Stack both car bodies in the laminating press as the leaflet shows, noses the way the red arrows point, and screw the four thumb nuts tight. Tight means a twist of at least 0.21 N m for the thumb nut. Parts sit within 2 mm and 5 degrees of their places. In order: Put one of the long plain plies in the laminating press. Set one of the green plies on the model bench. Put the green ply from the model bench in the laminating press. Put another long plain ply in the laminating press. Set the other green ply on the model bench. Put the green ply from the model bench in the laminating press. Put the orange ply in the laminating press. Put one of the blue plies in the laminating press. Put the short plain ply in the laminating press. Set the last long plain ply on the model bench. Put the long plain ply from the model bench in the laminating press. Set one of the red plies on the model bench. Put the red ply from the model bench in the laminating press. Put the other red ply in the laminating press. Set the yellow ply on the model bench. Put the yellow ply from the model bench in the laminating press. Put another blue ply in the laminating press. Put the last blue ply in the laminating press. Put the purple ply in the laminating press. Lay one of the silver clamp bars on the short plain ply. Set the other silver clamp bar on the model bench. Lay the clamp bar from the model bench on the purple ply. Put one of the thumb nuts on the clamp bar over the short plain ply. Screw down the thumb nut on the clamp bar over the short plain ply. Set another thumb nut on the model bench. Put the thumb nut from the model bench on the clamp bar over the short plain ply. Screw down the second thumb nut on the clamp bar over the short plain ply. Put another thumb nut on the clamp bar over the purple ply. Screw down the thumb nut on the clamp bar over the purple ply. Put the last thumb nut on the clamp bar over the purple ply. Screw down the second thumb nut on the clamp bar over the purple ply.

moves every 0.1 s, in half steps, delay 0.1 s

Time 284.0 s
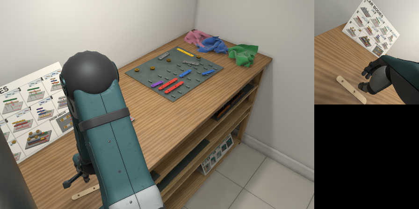C540 R443709397501600503448497586020t515529625i524564626m506564626e473573351

hold
hold
hold
R499524496
R499550494
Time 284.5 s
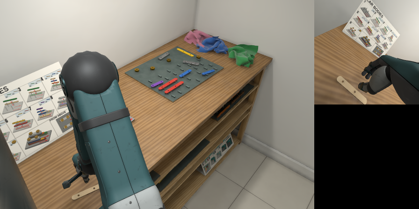C540 R443709397501600503448497586020t515529625i524564626m506564626e473573351

R499566494
R498568491500500502500
R499560494
R500544498
R502524500
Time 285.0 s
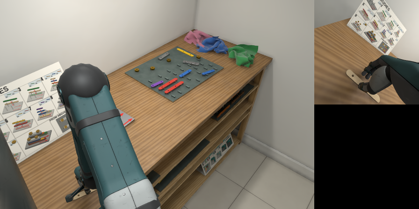C540 R442726396500600503448498586020t515529625i524564626m506564626e467585361

hold
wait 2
R500500500
R500502500
R500504500
R500506500
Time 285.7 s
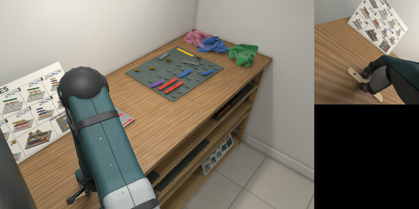C540 R442728396500600503449497586020t515529625i524564626m506564626e466588363

R500506498
R500506498
R500500500
hold
hold
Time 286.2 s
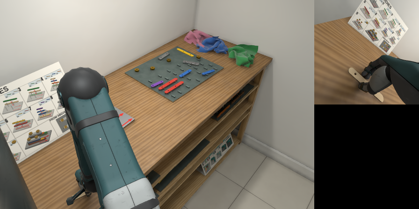C540 R442728396500600503448497586020t515530624i524564626m506564626e465589363

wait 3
Rt500505500i500494500m500494500
hold
Rt500506500i500494500m500494500
Rt500502499i500498499m500499499
R502504498t501506498i499497498m500498498
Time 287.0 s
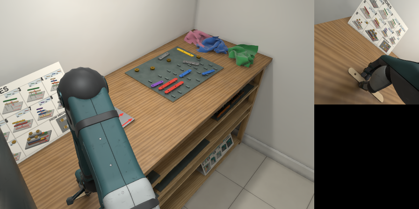C540 R442728396500600503448497586011t515533625i524559626m507559626e465589363

Rt501508497i499495498m500495498
Rt501508498
R500506498t500507499i500496500
Rt500508498m499495498
R500508498t501509497i499496499m499494498
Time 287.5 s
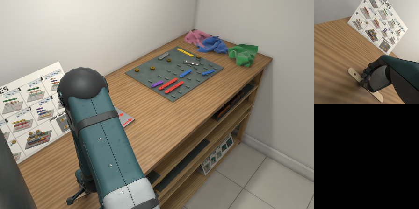C540 R442728396500600503449497586005t516537624i524556625m507558625e465589363

Rt501510496
hold
R502506498
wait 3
R500492500
R500480498
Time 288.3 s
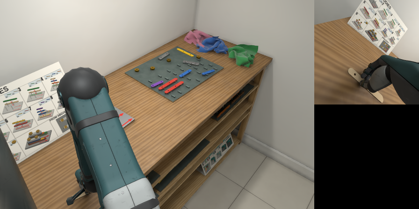C540 R442728396500600503449497586005t515537623i523555625m506558626e466588363

R500456498
R496436499
R468434498500492500500
R436446495500486500500
R410464492500480500500
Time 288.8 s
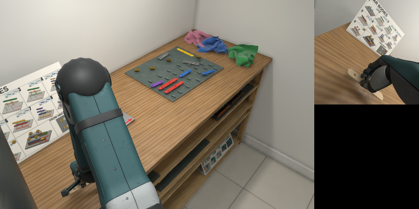C540 R436714395499600503444497583004t515537623i523555625m506558626e468577353

R396480490498478500500
R390486489498478500500
R388488488500480502500
R386488488500482502500
R388488488500482502500
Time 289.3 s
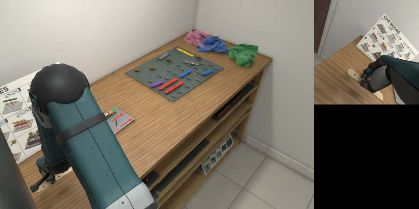C540 R411710394499600503431498572004t515537623i523555625m506558626e460578348

R392488489500484502500
R400488489500486502500
R416490490500488500500
R436492492500492500500
R465496493500496502500
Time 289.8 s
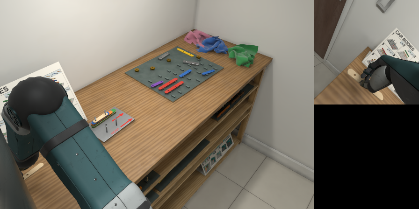C540 R385707393500600502422498562004t515537623i523555625m506558626e449583344

R489498496502498502500
R498498498
hold
hold
B505500500
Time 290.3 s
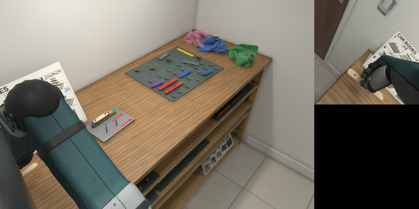C540 R383707392499600503421497562004t515537623i523555625m506558626e449583344

B514500500
B524500499
B534500499
B543500499
B551500499
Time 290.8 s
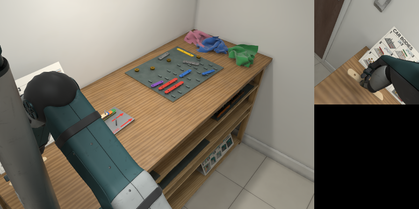C540 R392707403499600503421497562004t515537623i523555625m506558626e458583354

B557500498
B563500498
B568500498
B571500498
B571500498
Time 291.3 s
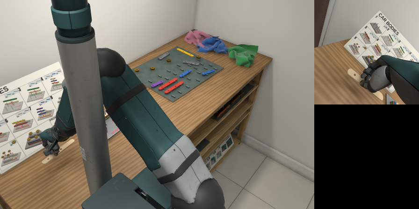C540 R415707429499600503422497562004t515537623i523555625m506558626e480583380

B571500498
B569500498
B566500498
B561500498
B555500498
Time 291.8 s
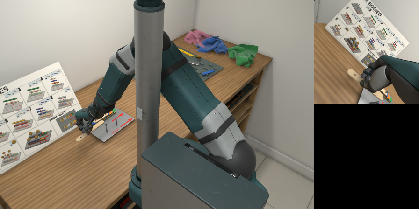C540 R437707454498600503422497563004t515537623i523555625m506558626e499583402

B547500498
B539500499
B530500499
B521500500
B510500500
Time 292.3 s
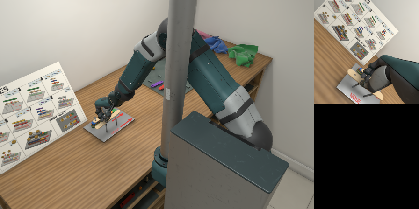C540 R452707471498600502423497563004t515537623i523555625m506558626e516583421

hold
hold
hold
hold
hold
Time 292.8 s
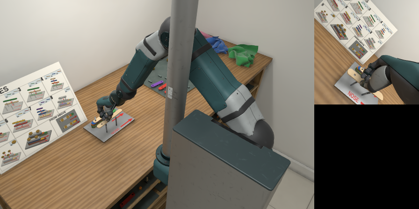C540 R452707471499600503423497563004t515537623i523555625m506558626e517583422

hold
R510498512502502502500
R522496526504506503500
R527494533503508505500
R525496531503508505500
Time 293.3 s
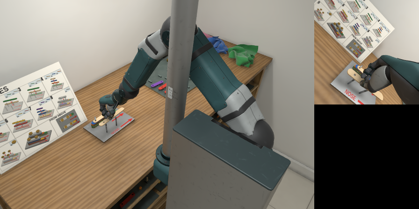C540 R455706475497600504425495566004t515537623i523555625m506558626e519583423

R515498519504504503500
hold
hold
R502500500
hold
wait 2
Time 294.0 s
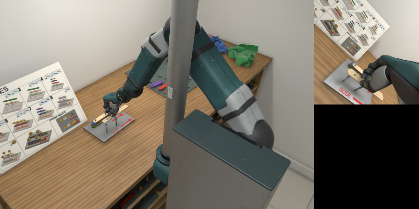C540 R457706478496600506426493567004t515537623i523555625m506558626e520583424

hold
R502500500
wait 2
R500498500
R496504499
R491514496498500502500
R489522496
R492524497498502502500
R498518498
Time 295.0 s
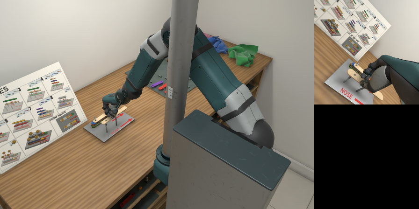C540 R456709477495600505426493567004t515537623i523555625m506558626e518586425

R500508500500500500500
hold
hold
hold
R500502500
R500504500
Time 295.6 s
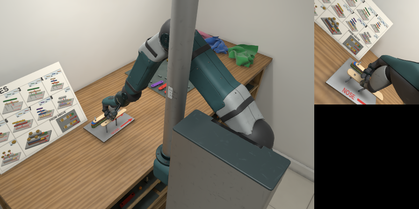C540 R455711477495600505427493568004t515537623i523555625m506558626e517587426

R500506500
R500504500
R500504500
R498502500
R500502500
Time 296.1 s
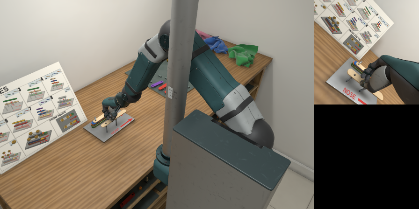C540 R455713477495600505427493568004t515537623i523555625m506558626e517588426

R502500498
R502500498
R500502500
hold
R500504500
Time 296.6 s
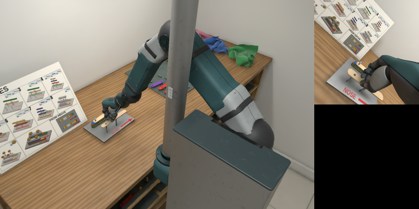C540 R455713477495600505427493567004t515537623i523555625m506558626e516588426

hold
hold
hold
R502504500
R502510500
R500512500
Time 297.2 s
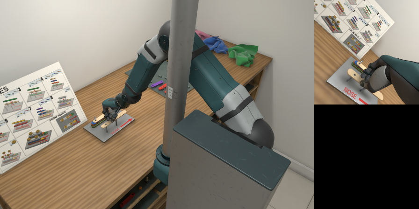C540 R456714477495600505427493568004t515537623i523555625m506558626e516588426

R500510500
R500508500
R500506500
R500504500
R500504500
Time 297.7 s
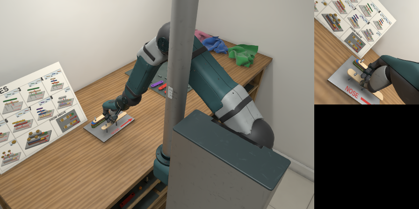C540 R455717477495600505427493568004t515537623i523555625m506558626e515590427

hold
hold
hold
R500506500
R500514500
R500518498
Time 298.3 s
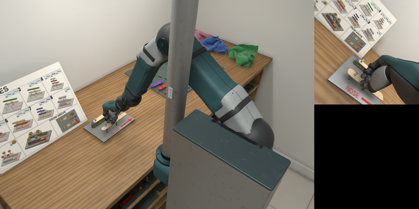C540 R455718478495600505427493568004t515537623i523555625m506558626e515592428

R500518498
R502516500
R502518500
R500518500
R500516500
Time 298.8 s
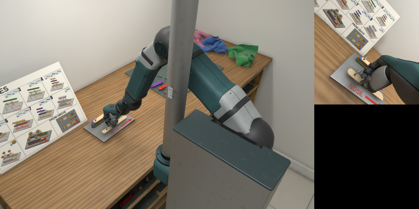C540 R456723477495600505427493568004t515537623i523555625m506558626e513595429

R500512500
hold
R500502500
hold
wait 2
Rt501507498i500498499m500495497
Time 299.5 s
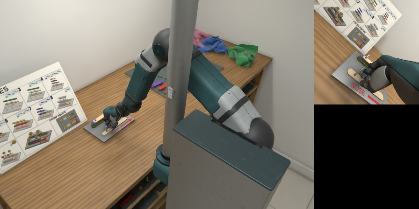C540 R455725478495600505427493568004t515537623i523555625m506558626e513597430

Rt501500500i500504500m500501499
Rt500491501i501511501m500508500
Rt500488501i501513501m500510500
hold
Ri500504500
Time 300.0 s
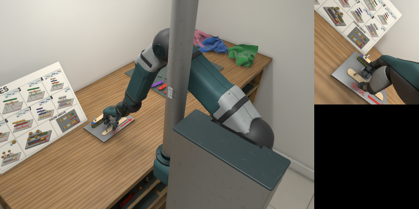C540 R455725477495600505427493568025t515527624i524567626m507568625e512597430

Rm500501500
hold
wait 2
R500490500
R500472500
R500454498
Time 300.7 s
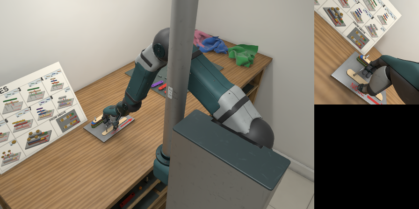C540 R455722478495600505427493568028t515525624i524568626m507569625e513595429

R502440498
R507438507498502498500
R518448526497502493500
R526468535495504491500
R526488537495504491500
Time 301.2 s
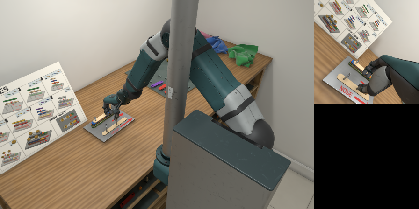C540 R459709481499600503428497569028t515525624i524568626m507569625e519586427

R521498528497502493500
R512502514
hold
R502500500500500500500
hold
B502500500
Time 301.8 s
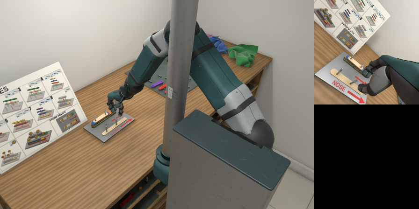C540 R462709485502600502428500570028t515525624i524568626m507569625e520586428

B509500500
B519500500
B529500501
B539500501
B547500501
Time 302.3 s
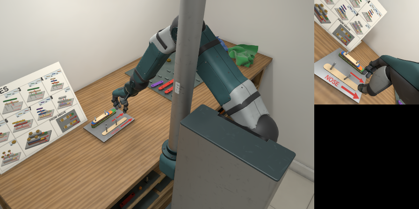C540 R469709493502600502428500570028t515525624i524568626m507569625e528586437

B554500502
B560500502
B566500502
B569500502
B571500503
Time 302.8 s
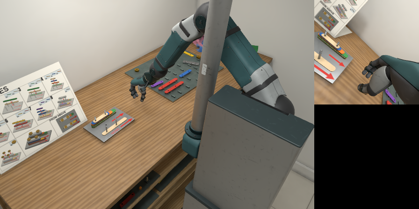C540 R490709517502600502428500569028t515525624i524568626m507569625e549586461

B571500503
B570500503
B567500503
B563500502
B557500502
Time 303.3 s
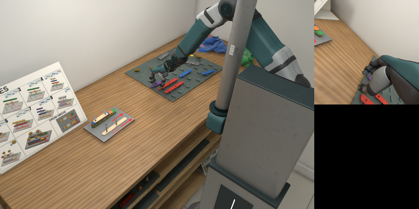C540 R510709541502600502427500569028t515525624i524568626m507569625e567586482

B550500502
B542500501
B533500501
B523500501
B513500501
